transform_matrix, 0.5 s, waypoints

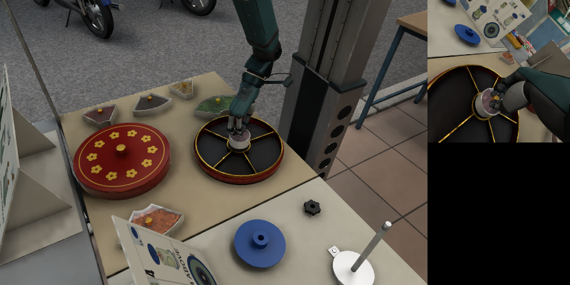R 333 136 86, 0 1 -100, 92 39 1, 7, tips 15 35 124, 24 55 125, 7 58 125. Base. Camera 700 705 701, -31 -64 -70, -90 44 1
matrix: -0.386 0.922 0.003 0.333 0.922 0.386 0.012 0.136 0.010 0.007 -1.000 0.086; gripper: 0.007; thumb: 0.015 0.035 0.124; index: 0.024 0.055 0.125; middle: 0.007 0.058 0.125
base: 0.000 0.000 0.000

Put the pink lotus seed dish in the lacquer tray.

matrix: -0.395 0.919 -0.002 0.333 0.919 0.395 0.006 0.135 0.006 0.000 -1.000 0.074; gripper: 0.000; thumb: 0.017 0.047 0.120; index: 0.022 0.048 0.123; middle: 0.006 0.054 0.123
